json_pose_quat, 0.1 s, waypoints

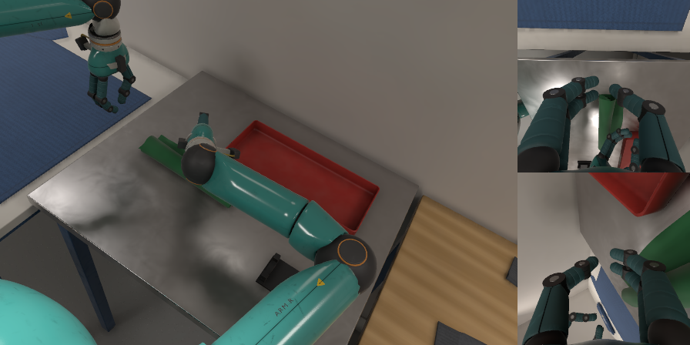R 647 7 68, 76 40 -51, -51 -13 -85, 16, tips 0 -16 146, 12 17 147, -12 17 147. L 598 196 109, 0 0 -100, 98 -19 0, 14, tips 0 17 145, 12 -15 146, -12 -15 146. Base. Camera 49 -288 725, 64 15 -75, 39 -91 15
{"right": {"position": [0.647, 0.007, 0.068], "rotation": [0.438, -0.716, 0.495, -0.228], "gripper": 0.016, "thumb": [0.000, -0.016, 0.146], "index": [0.012, 0.017, 0.147], "middle": [-0.012, 0.017, 0.147]}, "left": {"position": [0.598, 0.196, 0.109], "rotation": [0.001, 0.773, 0.635, -0.001], "gripper": 0.014, "thumb": [0.000, 0.017, 0.145], "index": [0.012, -0.015, 0.146], "middle": [-0.012, -0.015, 0.146]}, "base": [0.000, 0.000, 0.000]}

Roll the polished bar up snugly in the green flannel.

{"right": {"position": [0.591, 0.016, 0.084], "rotation": [0.439, -0.715, 0.493, -0.232], "gripper": 0.015, "index": [0.012, 0.015, 0.147], "middle": [-0.012, 0.016, 0.147]}, "left": {"position": [0.598, 0.195, 0.110], "rotation": [0.000, 0.771, 0.637, 0.004], "index": [0.012, -0.015, 0.147], "middle": [-0.012, -0.015, 0.147]}, "base": [-0.001, 0.000, 0.000]}
